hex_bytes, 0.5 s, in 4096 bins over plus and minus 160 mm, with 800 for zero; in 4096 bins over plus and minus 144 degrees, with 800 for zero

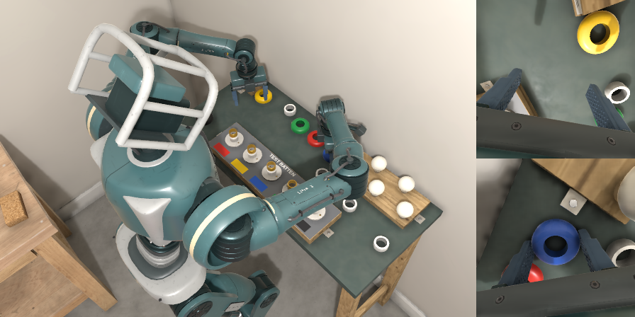R 176 1181 849, 8 100 -1, -9 0 -100, 61. L -80 1118 1052, 0 100 -1, 99 0 14, 90. Base. Camera 1195, -9 81 58, 99 11 0

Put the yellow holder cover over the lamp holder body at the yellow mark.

8017FF80D8008008007F6AEAA1E8968017FF66F2EC800800800
